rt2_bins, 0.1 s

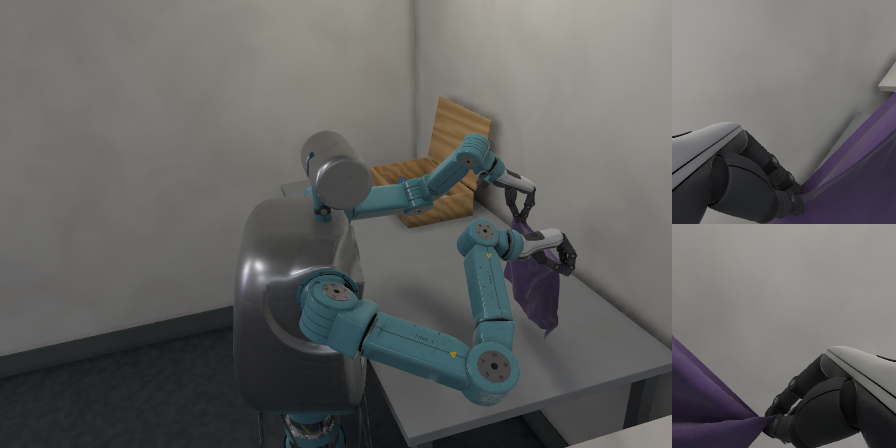R 592 -95 312, 57 1 -82, 82 2 57, 0, tips 14 42 124, 21 50 125, 2 46 125. L 592 157 312, 10 -1 -99, -99 5 -10, 0, tips 15 -40 126, 21 -51 126, 2 -49 125. Base. Camera 89 -1090 963, 2 90 -44, 99 -6 -8

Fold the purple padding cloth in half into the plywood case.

0 128 128 128 127 121 128 255 128 128 128 128 128 128 128 128 128 127 128 129 128 128 128 255 128 128 128 128 128 128 128 128 128 128 128 128
